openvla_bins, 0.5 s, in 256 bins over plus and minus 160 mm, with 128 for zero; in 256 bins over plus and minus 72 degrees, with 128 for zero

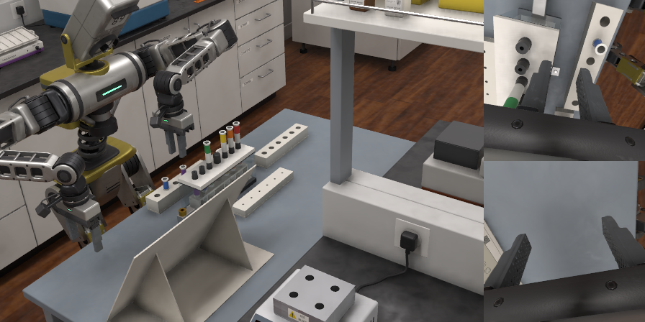R -387 197 1587, 6 86 51, -79 -27 55, 80. L -181 -29 1796, 7 86 51, -79 -26 55, 29. Base. Camera 1071, -7 -86 -51

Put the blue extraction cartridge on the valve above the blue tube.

128 128 128 128 128 128 187 94 167 181 128 128 128 68 128 128 128
